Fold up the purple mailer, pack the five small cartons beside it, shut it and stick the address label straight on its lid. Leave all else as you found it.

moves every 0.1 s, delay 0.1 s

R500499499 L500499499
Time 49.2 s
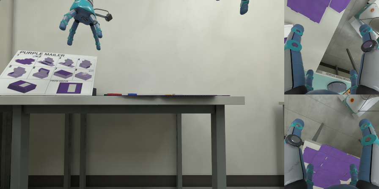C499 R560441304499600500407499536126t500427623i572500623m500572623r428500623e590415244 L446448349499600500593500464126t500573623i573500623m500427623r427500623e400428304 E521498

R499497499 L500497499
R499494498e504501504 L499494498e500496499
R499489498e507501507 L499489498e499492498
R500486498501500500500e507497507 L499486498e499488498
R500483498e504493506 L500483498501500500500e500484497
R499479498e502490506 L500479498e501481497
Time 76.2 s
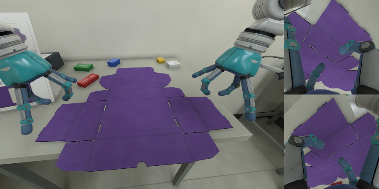C539 R549549312475597494406475477041t500473611i596500608m500527611r404500608e619462287 L443549303525597499403525502041t500527611i590500614m500472611r406500611e385448275 E494538

R516503500 L484503498
R525505501500500498500e511498490 L475505497500500502500
R527503502501500496500e509495491 L472503496500500504500i503500497
R522490502502500493500 L478491497500500507500i503500497
R515480500502500492500 L486480498500500508500i503500497
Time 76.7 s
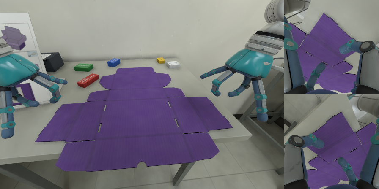C539 R559550313479598495405478478042t500472612i596500608m500527611r404500608e623461283 L433551302522598499402522502042t500528611i593500611m500472611r406500611e380449271 E494538

R507483500501500495500 L494483499500500505500
R502493499 L498493499500500502500
hold
hold
hold
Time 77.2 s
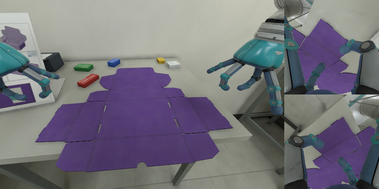C539 R562545313485599496404484477042t500472612i596500608m500527611r404500608e624457281 L431546302516599499401516502042t500528611i593500611m500472611r406500611e380444269 E494538

L500498499
hold
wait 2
R499514498 L499514499
R499530498 L498530500
R498537499 L498537500
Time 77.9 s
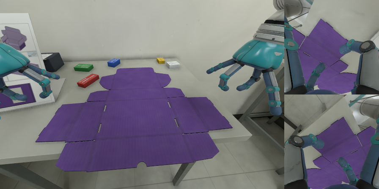C539 R562547313485599496404484477042t500472612i596500608m500527611r404500608e623459282 L431548303516599499401516502042t500528611i593500611m500472611r406500611e380445270 E494538

R498534500 L499534500
R499530498e491516509 L500530499e508519511
R499524498 L501525499e509515510
R499514499 L501514499
L500503500
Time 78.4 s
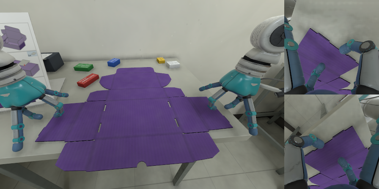C539 R561565313485599496404484477042t500472612i596500608m500527611r404500608e619468287 L430565302516599499401516502042t500528611i593500611m500472611r406500611e384456277 E494538

hold
hold
R500499500 L500499499
R500501500 L500502499
R500504499 L500504499
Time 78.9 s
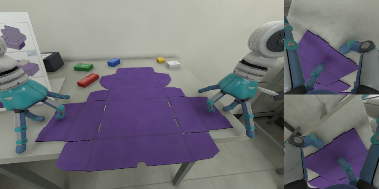C539 R561566312485599496404484477042t500472612i596500608m500527611r404500608e619469287 L430566303516599499401516502042t500528611i593500611m500472611r406500611e385457277 E494538

R500505499 L500505499
R499504499 L501504500
R498503499 L503503500
R497503499 L504503499
R495502498 L505502499
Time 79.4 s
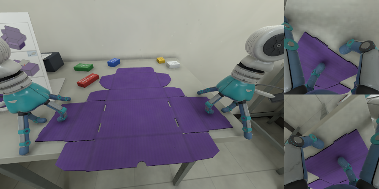C539 R560568313485599496404484477041t500473610i596500608m500527611r404500608e618470288 L431569303515599499401515502041t500527610i593500611m500472611r406500611e386459278 E494538

R493502498 L506501499
R492501498 L508501500t500501502
R492501498t500498502 L509501500
R493501498 L508501500t500501503
R492501498t500499503 L508500500
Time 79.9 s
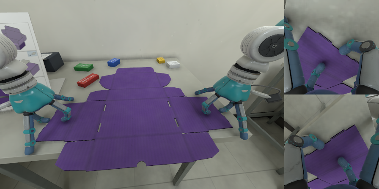C539 R558568313485599496404485478042t500472610i596500608m500527611r404500608e616471289 L433569303515599499401515502042t500528610i593500611m500472611r406500611e388459280 E494538

R493501499
Rt500502502
Rt500504502 Lt500496501
R496502499t500505501 Lt500495501
hold
Rt500506501 Lt500494501
Rt500507500 L505501500t500493500
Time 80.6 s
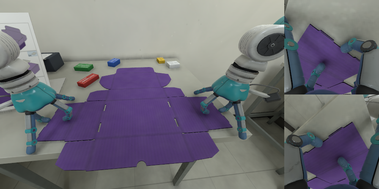C539 R557568313486599497404486478045t500469612i596500608m500527611r404500608e616471290 L434569303514599499401514502045t500531612i593500611m500472611r406500611e388458280 E494538

R495498500 L506498499
R494493500t500507500 L507493499t500493500
R493490500t500508499 L507490500501501497500t500492499
R494488499500500503500t500510497 L507488500t500490497
R494487499500500504500t500511495 L507487500501500496500t500488495
R493487499500499504500t500512494 L508487500500500496500t500487494
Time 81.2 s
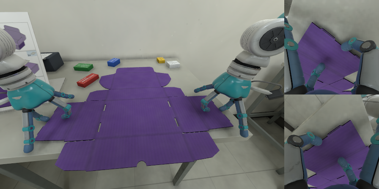C539 R556565312485599496404485478047t500467615i596500608m500527611r404500608e617469289 L435566303515599500401515502047t500533615i594500611m500472611r406500611e388456279 E494538

Rt500513493 L507491500t500487493
R493495499t500513493 L507495500t500486492
Rt500514492 Lt500486492
Rt500514492 Lt500486492
Rt500514492 Lt500486492
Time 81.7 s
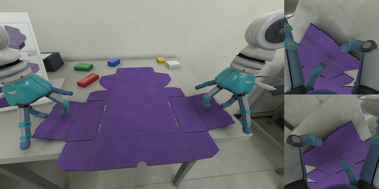C539 R556562313483599496404483478045t500469613i596500608m500527611r404500608e618468288 L435562303517599500401517501045t500531613i594500611m500472611r406500611e386455277 E494538

hold
Rt500514493 Lt500486493i503500497
hold
R492499498t500514494 Lr497500497
R492498498 L509498500
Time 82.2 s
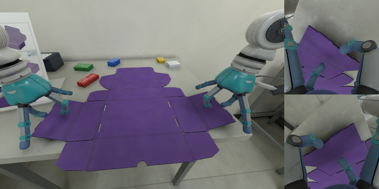C539 R557562313483599496404483478043t500471610i596500608m500527611r404500608e618467288 L435562303517599500401517501043t500529610i594500611m500472611r406500611e386455277 E494538

R490493498500499503500t500514495 L510493500500501497500t500486495
R489488498499499504500 L511488500500501496500
R487486497499499505500 L513486500501501495500
R487488497499499505500t500512497 L514487500501501495500t500488497
R487490497499499505500t500508499 L513489499500501495500t500492499
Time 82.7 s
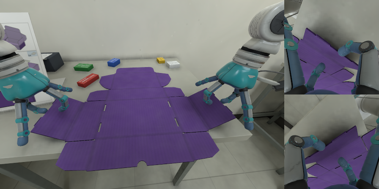C539 R555557313481598496404480479037t500477607i596500608m500527611r404500608e619466287 L436558303520598500402520502037t500523607i594500611m500472611r406500611e384453276 E494538

R488491497498499505500t500503502 L511491499499501495500t500497503
R489492497498499505500t500499504 L510492499499501494500t500502504
R491494497499500505500t500496505 L509494499500500495500t500504505
Rt500494506 L507497499500500497500t500506505
Rt500493506 Lt500507505
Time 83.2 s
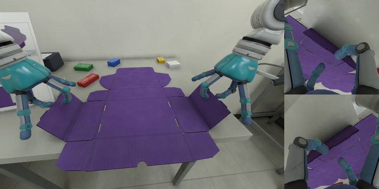C539 R550552312473596494406472478032t500482606i596500608m500527611r404500608e620465287 L441553304528596500404528502032t500518607i594500611m500472611r406500611e383452274 E494538

R498500498t500492506 L502500499t500508505
Rt500492505 Lt500508505
Rt500493505 L502501499t500507505
Lt500505504
Rt500497503
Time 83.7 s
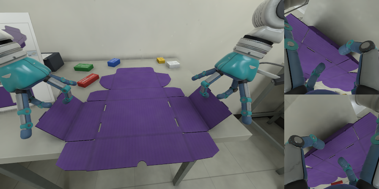C539 R550552312472596494406472479041t500473611i596500608m500527611r404500608e620464287 L442553304528596500404528502042t500528611i594500611m500472611r406500611e382452274 E494538

hold
hold
Rt500501501 Lt500499502
Rt500502501 Lt500498502
R498502500t500503501 L501502500t500497501
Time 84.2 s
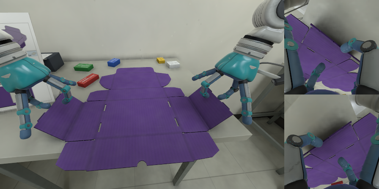C539 R550552312473596494406472479045t500469612i596500608m500527611r404500608e620464287 L442553304528596500404528502045t500531612i594500611m500472611r406500611e382452274 E494538

R506505500500499498500 L493505499500500501500
R516507501501499496500t500503501 L484507498500500504500t500497501
R524504502501499494500t500503500e505494495 L477504498500500506500t500497500
R527496501502500493500t500501499 L474495497500500507500t500499499
R518479500502500494500t500500498 L482479497500501506500t500500498
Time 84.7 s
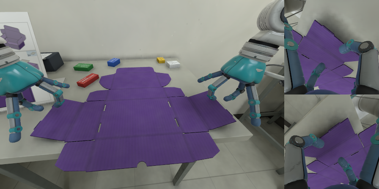C539 R558554313480598495405479478041t500473613i596500608m500527611r404500608e621464285 L434555303521598500402521502041t500527613i594500611m500472611r406500611e381451273 E494538

R507467499501500496500 L493466498500500505500
R501474499 L500474499500500503500e501481494
R500490499500500499500 L501490499e502493499
Le502498501
hold
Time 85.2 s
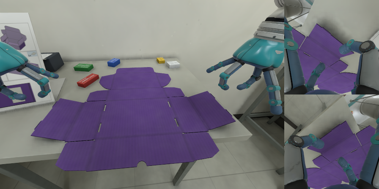C539 R561544313485599497404484478042t500472611i596500608m500527611r404500608e623457282 L431545302516599499401516502042t500528611i594500611m500472611r406500611e380444269 E494538

hold
Rm500501500
Rt500490506i502500498m500511506r498500498
Rt500463511i505500496m500538511r495500496
Rt500440500i507500492m500563498r493500492
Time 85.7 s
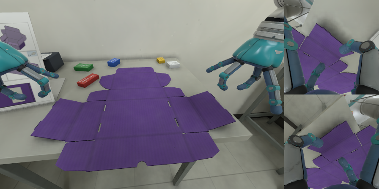C539 R561544313485599497404484477053t500467615i597500608m500533615r403500608e623457282 L431545302516599499401516502042t500528611i594500611m500472611r406500611e380443269 E494538

Rt500438484i507500492m500565481r493500492
Rt500459479
Rt500480483m500520483
Rt500493492
hold
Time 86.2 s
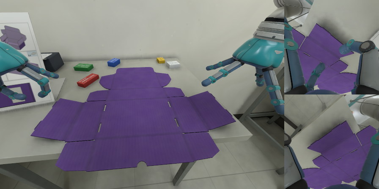C539 R561545313485599497404484477126t500396601i602500602m500603601r397500602e623457282 L431545302516599499401516502042t500528611i594500611m500472611r406500611e380443269 E494538

Li502500498r498500498
Lt500505505i499500501m500495505r501500501
Lt500518512i492500506m500481512r508500506
Lt500534513i484500510m500470513r516500510
Lt500534507i482500510m500465507r519500510
Lt500526500i486500507r514500507
Lt500514498m500483498
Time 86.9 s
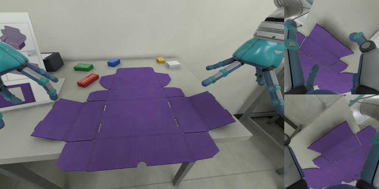C539 R561545313485599497404484477126t500395599i603500602m500603601r397500602e623457282 L431545302516599499401516502101t500559625i580500620m500444625r420500620e380443269 E494538

hold
hold
R494498487498498498500 L507500504501505501500t500496500i495500500m500504500r505500500
R489498474495495496500 L514501509501510502500t500488500i488500500m500512500r512500500
R486499468494494495500 L517502511501511502500i489500500r512500500
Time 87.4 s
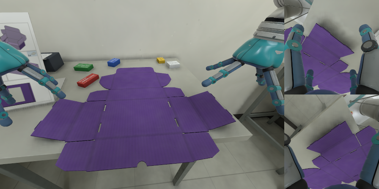C539 R560544311486599495404485477126t500395599i603500601m500603601r397500601e623457282 L432545303515599499401515505126t500571623i571500623m500428623r429500623e381444270 E494538

R486499468493495494500 L517502511501511502500t500491499i489500499m500510499r511500499
R486498468494495494500e485498513 L516502511501512503500t500494500i489500500m500510500r511500500
R487498469494495495500e484498513 L516502511501512502500t500495500i489500500m500511500r512500500
R487499468493494495500 L517502511501511502500t500495500i488500500m500512500r512500500
R486499468493494495500 L517502511501511502500t500494500i488500500m500511500r512500500
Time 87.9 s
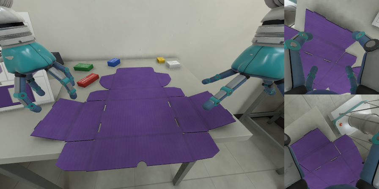C539 R553544294497598483406491468126t500395599i603500601m500603601r397500601e616457288 L440547309511599498404511527097t500557623i553500623m500446623r447500623e390447278 E494538

R486499469494495495500 L517502510501512502500t500492500i489500500m500511500r510500500
R486498469494495495500 L517502510501512502500t500491500i495500500m500505500r505500500
R486498468494494495500 L518502511502512502500t500491500i496500500m500505500r504500500
R487499468494494495500 L518502512502511503500t500492500
R486501468494495496500e470508514 L520502513501511503500t500499499i493500499m500507499r506500499
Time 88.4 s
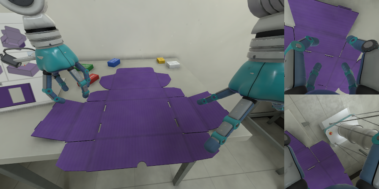C539 R545544277508596472409496459126t500395599i603500601m500603601r397500601e605460296 L449549316506600498412507547073t500545623i541500623m500459623r460500623e400450284 E494538

R486502469494496496500 L522503514501511502500t500491498i483500496m500517496r517500496
R486504470495496496500 L524504515501510502500t500497499i496500499m500504499r504500499
R485507471496497497500 L526504516501508501500t500498501i505500501m500495501r495500501
R485512473497498498500 L528505516501505501500
R485517476 L529506516501504501500
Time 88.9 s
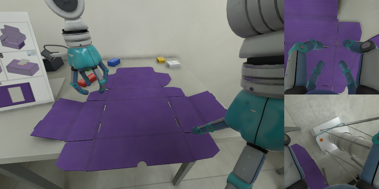C539 R538546261518591464412499452126t500395599i603500601m500604601r397500601e588465303 L462551324502600499422503563058t500538622i533500622m500467622r467500622e412456289 E494538

R487519480 L529505516
R490520483 L529506516
R493520487 L529506516
R495520490 L527508515
R497520495 L523510513
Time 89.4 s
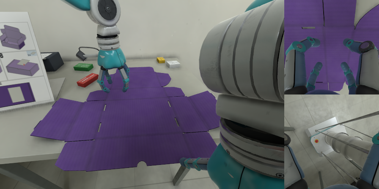C539 R532557251519591462412499452126t500395599i604500601m500604601r396500601e576477305 L477555333501600499425502566064t500539624i538500623m500461623r462500623e429466292 E494538

R498519500500499500500 L519513511500500500500
R499515505 L513517507
R500510508 L507518503
R499506512 L502515501
R499503513 L500510500
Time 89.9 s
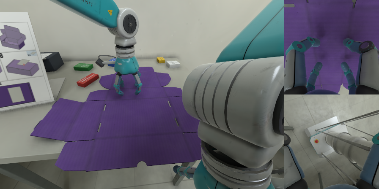C539 R531566252520591462413499451126t500395599i604500601m500604601r396500601e575484304 L486564338501600498425502566064t500539624i538500623m500461623r462500623e441478291 E494538

R499500509 L500504500
R500499504 L500503498
Rr497500496
Rr496500495
R499497501r495500494 L500503498
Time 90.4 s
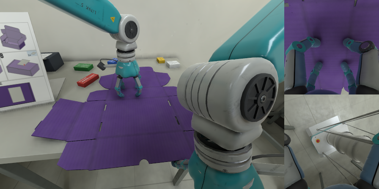C539 R530567256520590462413499451126t500395599i604500601m500604600r398500602e576484304 L486566339501600499425501566064t500539623i538500623m500461623r462500623e442479291 E494538

R500490500r495500493 L500504498i501500501
R500481501r494500492e501485502 Li502500501
R500472502e503477503 Lt500500499
R499466503r495500493
R499461506
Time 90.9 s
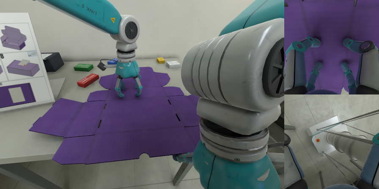C539 R530559256520591463413499451126t500395599i604500600m500604600r396500600e576478305 L486566339501600499425501566064t500539623i538500623m500461623r462500623e443480291 E494538

R499458509r495500493
R499455515 Lt500500501
R499455519r495500492 Li503500501
R498455524
R497456528
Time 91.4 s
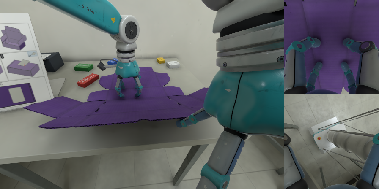C539 R530537263520591462413498451126t500395599i604500600m500604600r395500599e582462305 L486566339501600499424501566064t500539623i538500623m500461623r461500623e443480291 E494538

R497458533500501500500e512473493
R497462535e509476493
R497468537e505483495 Li504500501
R497472539e502487496
R497477540r495500492
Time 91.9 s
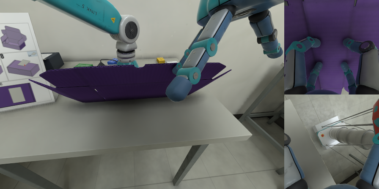C539 R528517281519590462413498451126t500395599i604500600m500604600r395500599e587449301 L486566339501600499425501566064t500539623i538500623m500461623r461500623e443480291 E494538

R497485531
R499498501
R502512469 Li505500502
R504523455
R504529456e497512504
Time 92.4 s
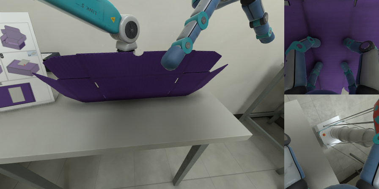C539 R528516283519591462413498451126t500395599i604500600m500604600r395500599e587448301 L486566339501600499425501566064t500539623i538500623m500461623r461500623e443480291 E494538

R503534460e491514505 Lm500499500
R503538463r494500492e490521507 Lt500500499
R503542467e486530507 Li505500501
R502546473r495500493e486533507 L500501498i506500501
R502550477r497500495e486538505 L500485497m500501500
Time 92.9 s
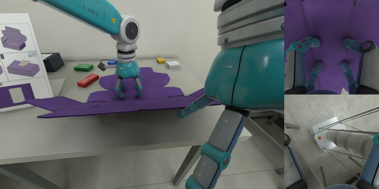C539 R530537263520591462413499451126t500395599i604500600m500604600r396500600e583458304 L486566339501600499425501566065t500539623i538500623m500461623r461500623e443480290 E494538

R501552482r498500498e485539503 L502468494
R501551488r499500499e488539500 L510467482t500500501i499500500
R501547493 L518482467i497500499
R500534497 L521494460i496500499
R500520498 L520503461
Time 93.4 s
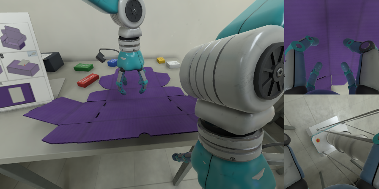C539 R530564256520590462413499452126t500395599i604500600m500604600r396500601e576479305 L491555329501600499425501566064t500539623i541500623m500461623r461500623e439468292 E494538

R500508498 L514517473
R500502499 L508528486
L502526495
L500517498
L500507499
